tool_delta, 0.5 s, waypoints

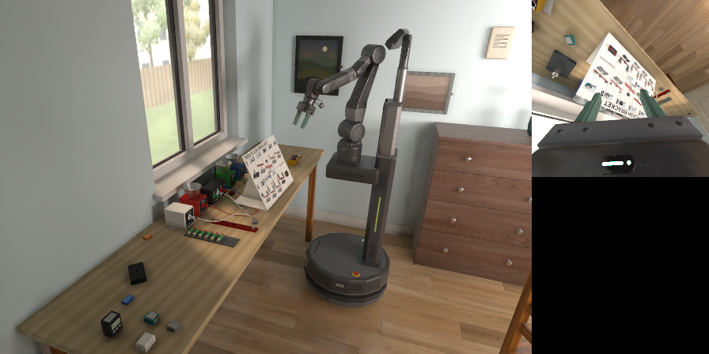R 188 510 1919, -38 91 -19, 46 0 -89, 70. Base. Camera 870, 0 40 92, 100 -1 0

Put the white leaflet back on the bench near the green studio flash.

R498500501 B500500500
